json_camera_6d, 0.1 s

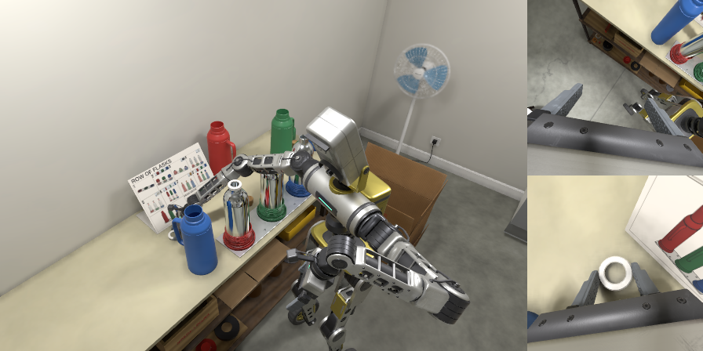R -431 280 1700, -54 74 39, -31 -61 73, 56. L 91 298 931, -40 60 69, 33 -61 72, 110. Base. Camera 2106, 0 -77 -64
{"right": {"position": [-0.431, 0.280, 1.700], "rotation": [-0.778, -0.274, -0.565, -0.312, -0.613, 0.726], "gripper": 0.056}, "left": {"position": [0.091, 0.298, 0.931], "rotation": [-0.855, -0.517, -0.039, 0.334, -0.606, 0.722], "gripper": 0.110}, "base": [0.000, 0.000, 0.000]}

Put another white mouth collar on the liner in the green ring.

{"right": {"position": [-0.431, 0.266, 1.688], "rotation": [-0.778, -0.273, -0.565, -0.312, -0.612, 0.726], "gripper": 0.046}, "left": {"position": [0.091, 0.298, 0.931], "rotation": [-0.855, -0.517, -0.039, 0.334, -0.606, 0.722], "gripper": 0.110}, "base": [0.000, 0.000, 0.000]}
